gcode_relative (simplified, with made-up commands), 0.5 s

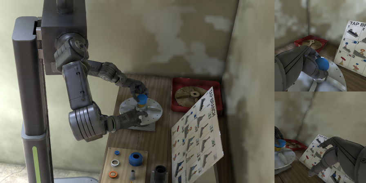R 320 -206 188, 53 46 -72, 78 7 62, 79, tips 12 -7 104, 20 83 106, 6 86 106, -8 34 55, -18 33 50. L 381 13 136, 41 -62 -67, -84 -54 0, 28, tips 12 -11 104, 13 -66 105, 5 -38 52, -8 -36 47, -19 -35 43. Base. Camera 93 -1470 1279, 14 79 -59, 99 -13 6

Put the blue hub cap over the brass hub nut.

T1 G91 G1 X0.0 Y0.0 Z0.0 A0.0 B0.0 C0.0 S79.1
T2 G91 G1 X-0.2 Y0.0 Z-28.0 A1.1 B-0.5 C0.0 S12.4
T2 M100 (thumb) 0.1 -7.5 -2.0
T2 M100 (index) 0.8 7.3 -2.9
